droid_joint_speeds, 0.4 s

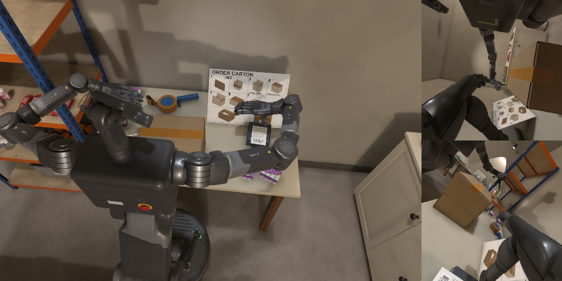R joints 58 64 -60 58 -40 91 75, 447 -401 1003, 10 42 -90, -3 91 42, 96, tips 15 -36 106, 21 130 107, 4 131 108, -12 131 104, -30 124 85. L joints 61 67 -60 114 -34 52 69, 386 126 1139, 41 -66 -63, 55 73 -40, 96, tips 15 23 117, 21 -116 118, 4 -117 119, -12 -117 115, -28 -114 95. Torso joints 374. Base. Camera -419 -315 2047, 57 7 -82, 12 -99 0

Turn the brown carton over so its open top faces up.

[-0.03, 0.06, 0.01, 0.11, 0.02, -0.05, 0.02, 0.00, 0.000, 0.000, 0.000, 0.000, 0.000, 0.000, 0.000, 0.000, 0.000, 0.000, 0.000, 0.000, 0.000, 0.000, 0.000, -0.02, 0.06, 0.02, 0.05, 0.03, -0.01, -0.02, 0.00, 0.000, 0.000, 0.000, 0.000, 0.000, 0.000, 0.000, 0.000, 0.000, 0.000, 0.000, 0.000, 0.000, 0.000, 0.000, 0.000, -0.117, 0.051, 0.039]
